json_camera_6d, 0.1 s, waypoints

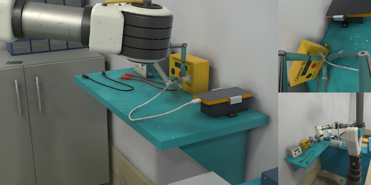R 142 -28 1179, 69 56 45, -63 78 0, 18, tips 0 -15 168, 14 8 167, -13 8 167. Camera 375, -1 -95 -31
{"arm": {"position": [0.142, -0.028, 1.179], "rotation": [0.354, 0.282, -0.892, -0.628, 0.778, -0.003], "gripper": 0.018, "thumb": [0.000, -0.015, 0.168], "index": [0.014, 0.008, 0.167], "middle": [-0.013, 0.008, 0.167]}}

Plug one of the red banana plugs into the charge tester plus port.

{"arm": {"position": [0.122, -0.051, 1.173], "rotation": [0.447, 0.269, -0.853, -0.620, 0.780, -0.079], "gripper": 0.019, "thumb": [0.000, -0.015, 0.168], "index": [0.014, 0.008, 0.168], "middle": [-0.013, 0.008, 0.167]}}
